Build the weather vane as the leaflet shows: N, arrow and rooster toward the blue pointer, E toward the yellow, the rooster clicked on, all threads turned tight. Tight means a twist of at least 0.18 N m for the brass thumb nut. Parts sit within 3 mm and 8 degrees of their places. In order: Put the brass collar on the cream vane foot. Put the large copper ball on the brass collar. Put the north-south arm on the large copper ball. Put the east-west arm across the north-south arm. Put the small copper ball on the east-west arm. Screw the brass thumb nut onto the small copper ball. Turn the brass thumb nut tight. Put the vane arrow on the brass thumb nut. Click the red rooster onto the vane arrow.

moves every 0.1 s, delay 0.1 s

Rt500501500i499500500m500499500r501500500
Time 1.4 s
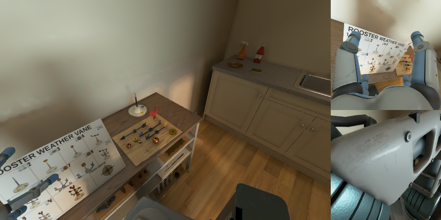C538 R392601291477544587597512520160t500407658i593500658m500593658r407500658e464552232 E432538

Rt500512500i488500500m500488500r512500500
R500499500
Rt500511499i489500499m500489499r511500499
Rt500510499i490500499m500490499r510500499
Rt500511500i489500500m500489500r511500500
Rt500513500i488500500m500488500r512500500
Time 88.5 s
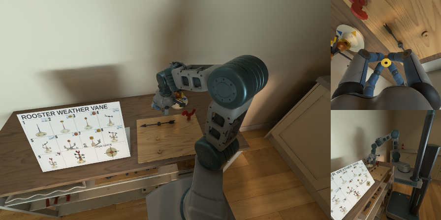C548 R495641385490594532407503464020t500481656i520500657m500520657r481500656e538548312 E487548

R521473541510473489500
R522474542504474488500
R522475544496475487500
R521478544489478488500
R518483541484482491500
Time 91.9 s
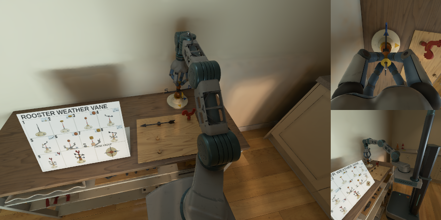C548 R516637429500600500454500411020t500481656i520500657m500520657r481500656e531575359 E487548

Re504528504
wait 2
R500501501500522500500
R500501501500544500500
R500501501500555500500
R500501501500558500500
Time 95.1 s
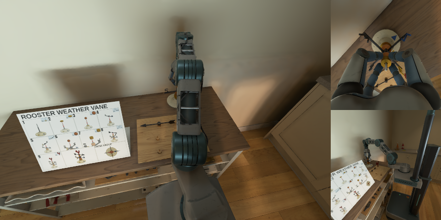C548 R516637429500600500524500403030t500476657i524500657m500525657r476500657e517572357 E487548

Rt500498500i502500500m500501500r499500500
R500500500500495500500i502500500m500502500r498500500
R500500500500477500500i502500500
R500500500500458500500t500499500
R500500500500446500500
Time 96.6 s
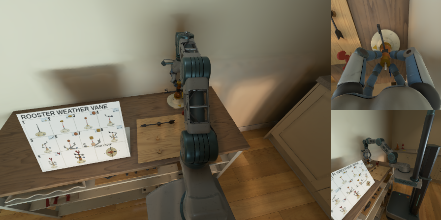C548 R516637429499600500548500588035t500473658i527500657m500527657r473500658e523570357 E487548

R500500500500440500500
R500500500500440500500
R501500500500441500500
R500500500500441500500
R499500500500441500500
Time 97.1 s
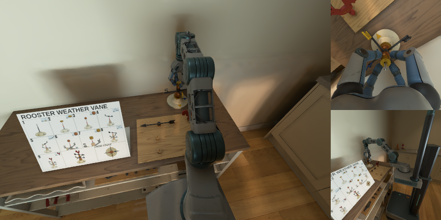C548 R516637429500600500443500582035t500473658i527500657m500527657r472500658e526571358 E487548

R500500500500441500500
R500500500500441500500
R500500500500441501500
R500500499500440501500
R501500500501441500500
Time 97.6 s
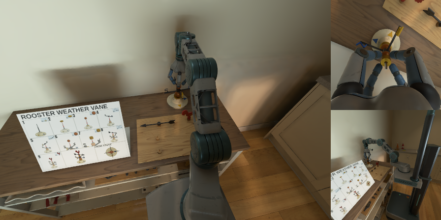C548 R516637429499600499401499487035t500473658i527500657m500527657r472500658e529572358 E487548

R500500500501441500500t500506500i496500501m500496501r506500500
R499500500500441500500
R500500500500441500500t500506499i495500500m500496500r506500499e507509502
R500500500500443500500t500504500i494500500m500495500r505500500
R501500500500449501500t500505497i491500496m500492496r508500496
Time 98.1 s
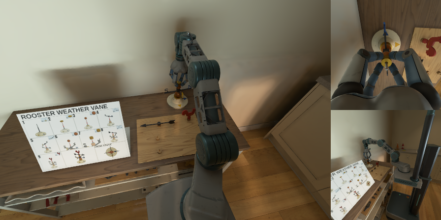C548 R516637429500600499466500406026t500479658i523500658m500523658r478500658e532576359 E487548

R500500500500468501500t500510495i484500492m500484492r516500492
Rt500512493i481500489m500480489r520500489
Ri482500490m500482490r518500490
Rt500512494i481500489m500480489r520500489
hold
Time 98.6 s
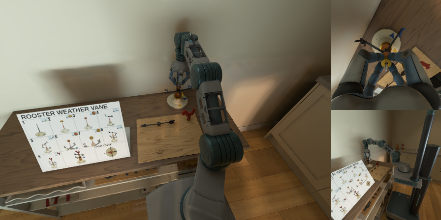C548 R516638429499600499504499400020t500481656i520500657m500521657r481500657e533577359 E487548

hold
R500499500500521499500
R500499500500543499500
R500499500500555500500
R500499500500558500500
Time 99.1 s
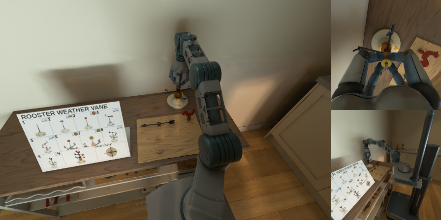C548 R516638429499600499454499411020t500481656i520500656m500521657r481500657e532575359 E487548

R500499500500558499500
R499499500500558499500
R499499500500559500500
R499499500500559500500
R499499500500558500500
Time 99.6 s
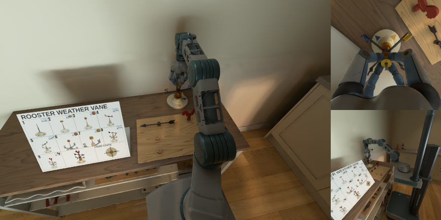C548 R516638429500600500400500499020t500481656i520500656m500520656r481500656e529572358 E487548

R499499500499558500500
R499499501499559500500
R499499501500559499500
R499499501500558499500
R499499501500558500500
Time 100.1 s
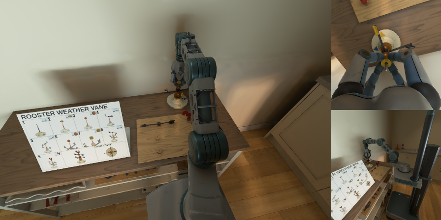C548 R517638429500600500452500588020t500481656i520500656m500520656r481500656e526571358 E487548

R499499501500559500500
R499499501500559500500
R500499501500558500500
R500499501500558500500
R500499501500559500500
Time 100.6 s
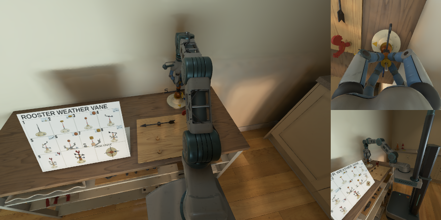C548 R516638429500600499556501583020t500481656i520500656m500520656r481500656e523570357 E487548

R500499501500559500500
R500499501500559500500
R500499501500558499500
R501499501500558499500
R501499501500559500500t500509496i486500493m500485493r515500492
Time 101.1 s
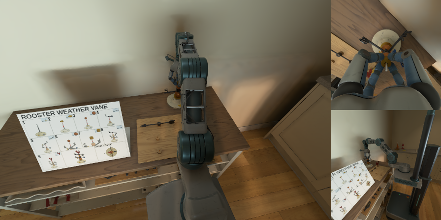C548 R516638429500600499599500490020t500481656i520500656m500520656r481500657e519571357 E487548

R501499500500559500500t500503499i495500498m500495498r505500498
R501499500500558500500t500499500i501500500m500501500r499500500
R501499500500556499500t500497500i503500500m500503500r497500500
R501500500500551499500t500496500i504500500m500504500r496500500
R500500500500531500500
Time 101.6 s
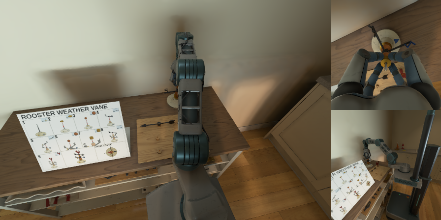C548 R516638429500600500542500409027t500478657i523500657m500523657r477500657e517572357 E487548

R500500500500511500500i502500500m500501500
Rt500499500r498500500
hold
Rm500501500
Rt500498500i501500500r499500500
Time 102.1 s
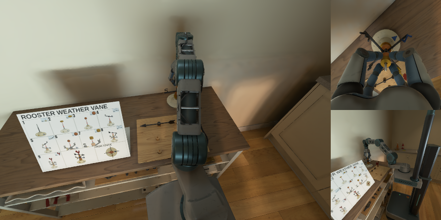C548 R516638429500600500533500405030t500476657i525500657m500525657r475500657e517572357 E487548

R500500500500488500500i502500500m500502500r499500500
R500500500500468500500t500498501i502500501
R500500500500452500500
R500500500500444500500
R500500500500442501500r499500500
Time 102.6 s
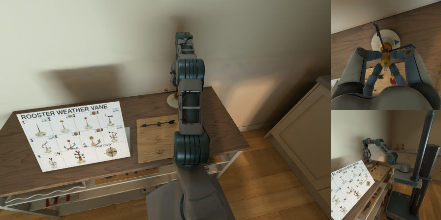C548 R516638429500600499582500443034t500473658i527500658m500527657r474500657e518571357 E487548

R501500500500442501500m500501501
R501500500500442501500
R500500499500441500500
R500500499501441500500
R500499500500442501500
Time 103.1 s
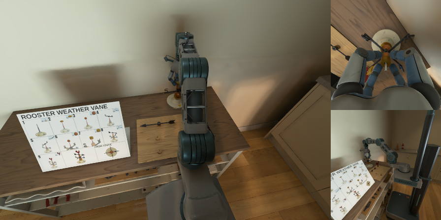C548 R516638429500600500589500546035t500473658i527500658m500528658r473500657e521570357 E487548

R500499500500442500500
R500500500500442500500
R500500500500442500500
R501500500500442501500
R500500500500441501500
